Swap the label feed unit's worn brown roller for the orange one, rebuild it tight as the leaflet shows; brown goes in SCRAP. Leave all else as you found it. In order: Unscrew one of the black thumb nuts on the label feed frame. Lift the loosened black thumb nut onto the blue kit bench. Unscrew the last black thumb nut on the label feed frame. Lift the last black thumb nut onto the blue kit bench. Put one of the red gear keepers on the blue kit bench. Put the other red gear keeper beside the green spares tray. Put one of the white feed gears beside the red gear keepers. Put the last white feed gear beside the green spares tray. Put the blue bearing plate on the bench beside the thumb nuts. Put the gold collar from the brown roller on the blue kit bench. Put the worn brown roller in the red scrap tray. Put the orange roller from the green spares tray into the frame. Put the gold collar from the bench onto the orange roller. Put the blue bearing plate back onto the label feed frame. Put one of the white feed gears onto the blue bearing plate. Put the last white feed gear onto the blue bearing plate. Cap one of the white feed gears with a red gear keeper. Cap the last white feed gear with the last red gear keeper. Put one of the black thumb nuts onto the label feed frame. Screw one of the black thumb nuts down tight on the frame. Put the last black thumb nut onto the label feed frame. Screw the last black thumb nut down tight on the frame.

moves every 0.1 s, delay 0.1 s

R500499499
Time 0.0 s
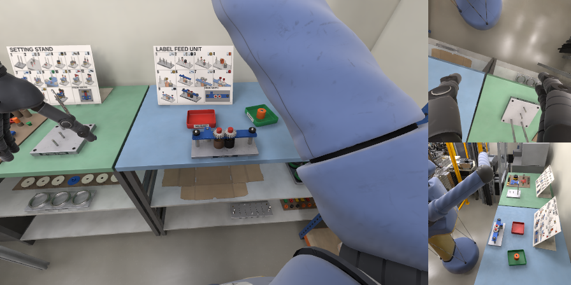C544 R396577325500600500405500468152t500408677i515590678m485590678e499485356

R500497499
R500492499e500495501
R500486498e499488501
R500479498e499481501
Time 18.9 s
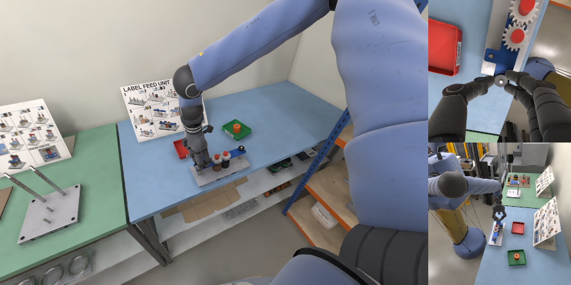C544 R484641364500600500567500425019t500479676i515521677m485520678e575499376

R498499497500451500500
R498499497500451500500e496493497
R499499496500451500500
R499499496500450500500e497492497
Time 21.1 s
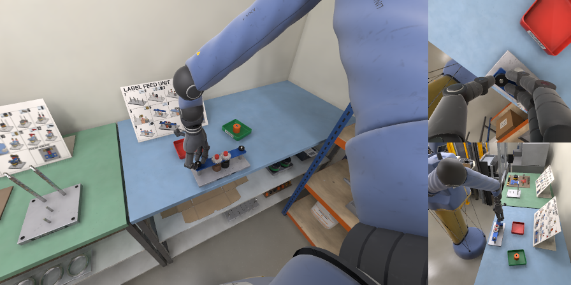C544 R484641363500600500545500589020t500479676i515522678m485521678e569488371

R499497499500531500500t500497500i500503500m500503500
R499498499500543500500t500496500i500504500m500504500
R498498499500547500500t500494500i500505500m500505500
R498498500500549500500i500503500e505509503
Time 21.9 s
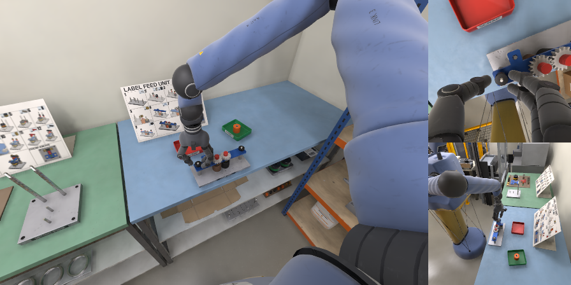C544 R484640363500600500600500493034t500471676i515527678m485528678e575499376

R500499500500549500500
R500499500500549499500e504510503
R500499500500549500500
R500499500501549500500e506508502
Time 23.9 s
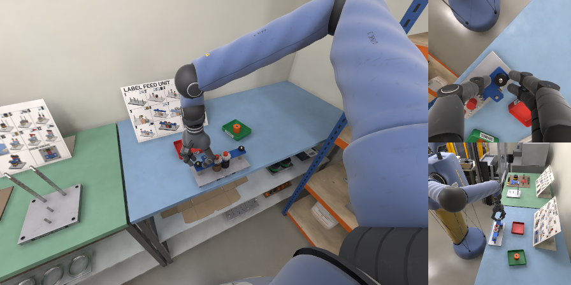C544 R485641363500600500409500542035t500471676i515527678m485528678e583512379

R498498499500502500500
hold
Rt500503500i500497500m500498500
R500500498t500509500i500495500m500491500
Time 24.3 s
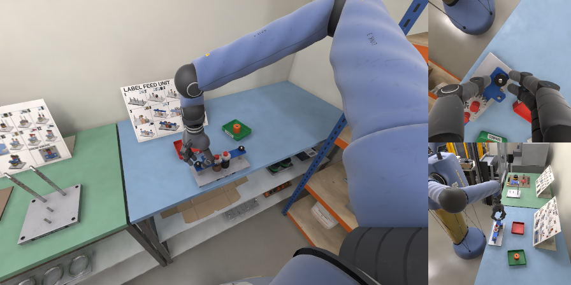C544 R485641363500600500412500547035t500471676i515527678m485528678e583513380

Rt500504500
R500500499t500504500i500495500m500496500
R499500499t500503500i500495500m500501500
Rt500501500i500499500m500499500
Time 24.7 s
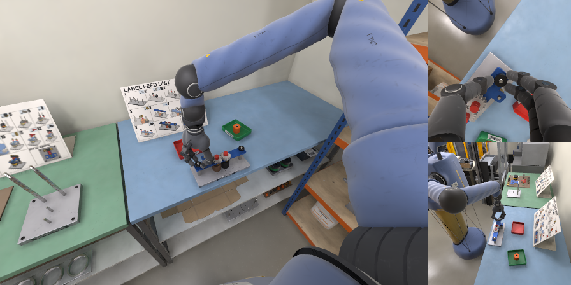C544 R485641363500600500412500547023t500477676i515522678m485522678e583513380

R499500498500498499500t500503499i500499499m500496499e499499500
R499500499500482500500t500504499i500499499m500495499e500497499
R499499500500463500500t500502499i500499499m500496499
R500499500500453500500t500503499e500496499
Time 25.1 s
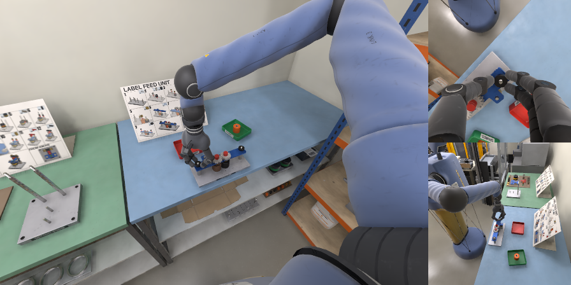C544 R485641363500600500405500531021t500478676i515521677m485521678e582512379

R500500500500451500500t500504498i500499499
R499499500500451500500t500505498i500498499m500496499e499493498
R499499500500451500500t500506498
R498499500500451500500i500497499m500495498e498492498
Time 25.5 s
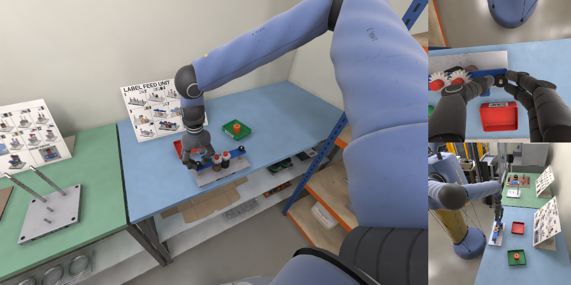C544 R485641363500600500408500461021t500478676i515520677m485521678e581510379

R498499500500451501500
R498499500500450501500t500506498e499494498
R498499499500450500500i500497500m500495499
R497499499501451500500
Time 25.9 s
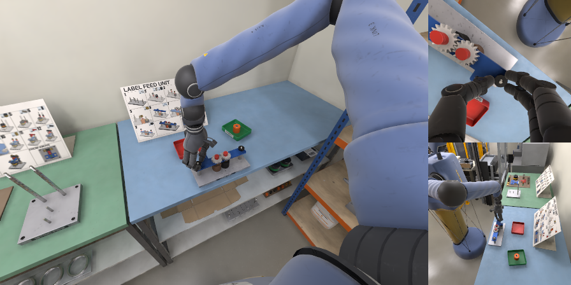C544 R485641364500600500456500410020t500478676i515520677m485521677e580506378

R497499499500451500500e497494498
R497498498500451500500
R497499498500451500500e497493498
R498499498500451501500
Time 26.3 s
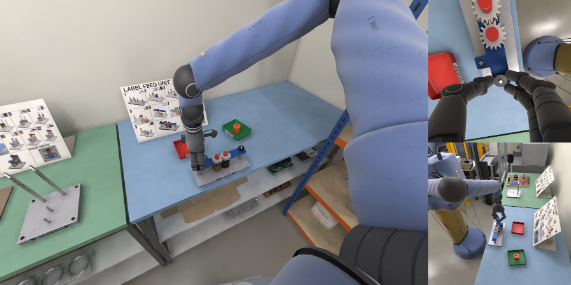C544 R484641364501600500526500403020t500478676i515520677m485520678e577503377

R498499498500451501500e498493498
R499499498500451500500
R498499498500450500500e496492498
R498499498500450500500i500495498m500497499
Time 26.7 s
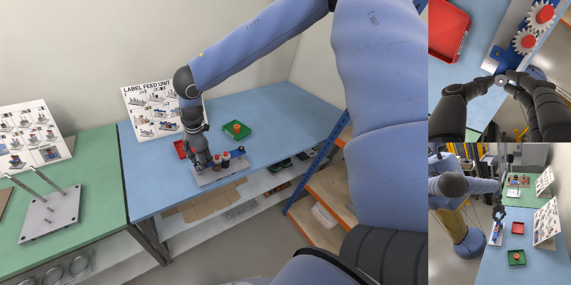C544 R484641364501600500583499444020t500478676i515521678m485519678e575499376

R499499498500451501500e498493497
R499499498500451501500
R499499497500451500500
R500499498500451500500e497493497
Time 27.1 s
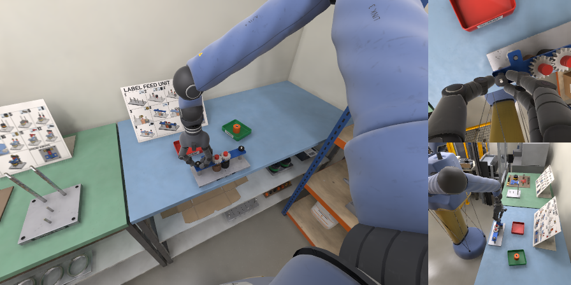C544 R484641363500600500599500513019t500479675i515522677m485520678e573496375

R500499498500451500500
R500498498500451501500
R500499498500450501500e498493496
R499499498500461500500
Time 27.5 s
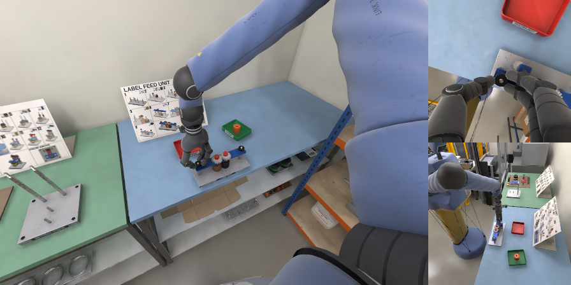C544 R484641363500600500567500574019t500479675i515522677m485520678e572492373

R498499498500481500500
R498499499500495500500
hold
hold
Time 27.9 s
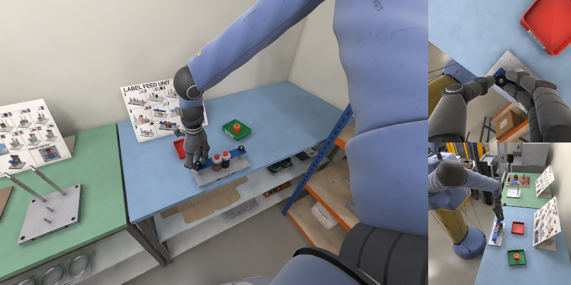C544 R484641363500600500545500589019t500479675i515521677m485520678e570490372

R498498499t500502499i500497499m500498499e506507503
R498497499500503500500t500500501i500499500m500499500e511515506
R498497499500519500500t500498500i500502500m500502500e514521508
R498497499500536500500t500497500i500503500m500503500
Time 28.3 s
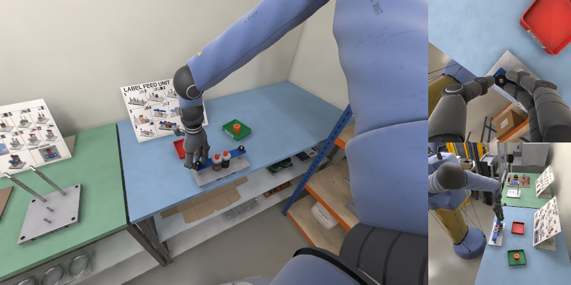C544 R484641363500600500548500588021t500478676i515522678m485521678e572492373

R498498499500545500500t500496500i500504500m500504500
R498498499501548500500t500497500i500504500e506511504
R499499499501549499500i500502500
R499499500500549499500t500498500m500502500e506509504
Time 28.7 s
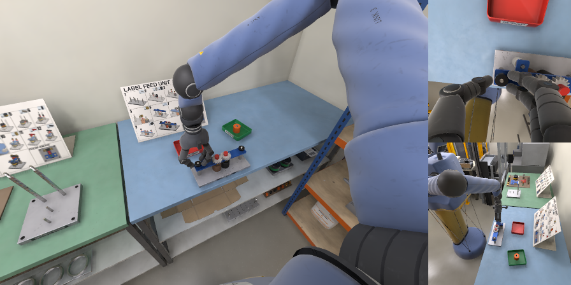C544 R484640363500600500592500540029t500475676i515526678m485525678e575498375

R499499500500549500500t500498500i500501500
R500499500500549500500t500497501e507510503
R500499500500549500500m500501500
R499499500501549500500e505509503
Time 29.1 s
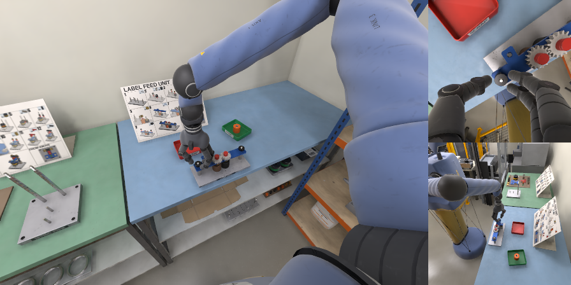C544 R484640363500600500596500470032t500472676i515527678m485527678e577501376

R500499500501549499500
R500499499500549499500e505510503
R500499499500549500500
R501499500500549500500e507509502
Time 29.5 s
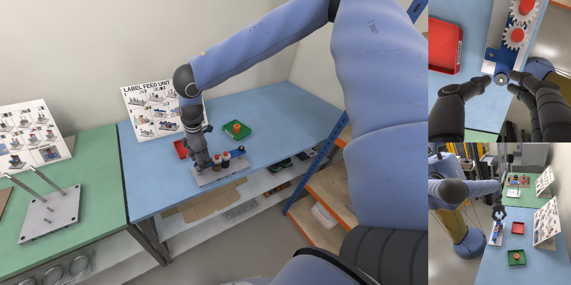C544 R484641364500600500553500415034t500471677i515527678m485527678e578505378

R501499499500549500500
R500499498500549500500e506509502
R500499498500549499500
R501498499500550499500e506509502
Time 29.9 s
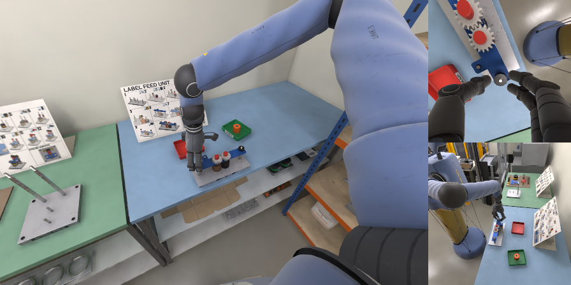C544 R485641364500600500484500401034t500471677i515527678m485527678e581508378

R501499499500550500500
R500499498500548500500e505507501
R500499497500546500500e500498499
R500499497500546499500
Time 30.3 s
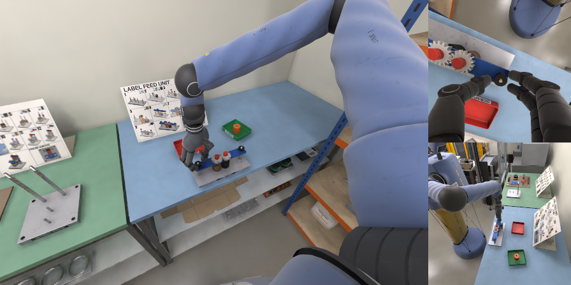C544 R485640364500600500424500436034t500471677i515527678m485527678e582511379

R500499497500547499500e503503501
R500499498500548500500
R500499498500549500500e505507501
R500499497500549500500
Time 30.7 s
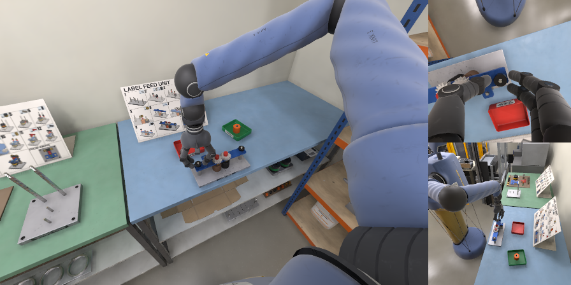C544 R485641363500600500400500499034t500471677i515527678m485527678e582512379

R498498498501543500500
R498498498500526500500
R499499498
hold
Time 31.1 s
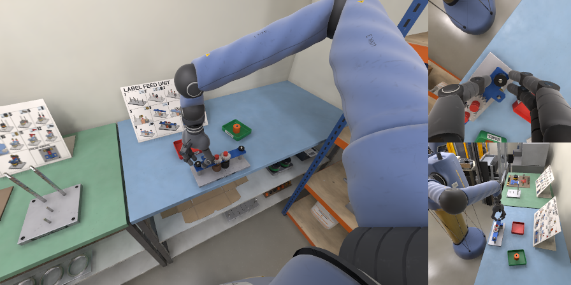C544 R485640363500600500412500547034t500471677i515527678m485527678e583514380

hold
Rt500505500i500496501m500495500
R499500499
Rt500505500i500496500m500495500
R499500499t500505500i500494500m500494500
